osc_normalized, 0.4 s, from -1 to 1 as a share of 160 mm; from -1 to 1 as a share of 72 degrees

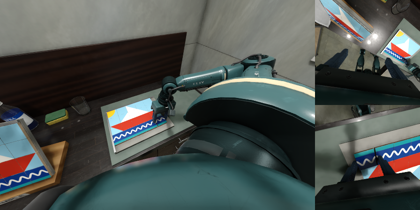R 321 -306 41, 7 17 -98, 28 94 19, 61. L 462 122 375, 0 0 -100, 1 -100 0, 110. Base. Head -45 46. Camera 87 -57 501, 49 -49 -72, -70 -71 0

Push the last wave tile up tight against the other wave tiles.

[0.009, 0.022, 0.000, 0.000, 0.000, 0.000, -0.11, 0.000, 0.000, 0.000, 0.000, 0.000, 0.000, -1.00, 0.000, 0.000, 0.000, 0.000, 0.000]
